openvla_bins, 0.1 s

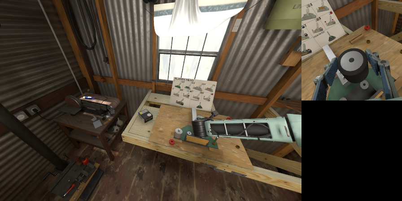R 381 139 674, 57 6 82, 73 40 -55, 74. Base. Camera 689, 0 -81 -58

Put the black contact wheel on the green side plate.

140 138 118 128 135 133 117 128 128 128
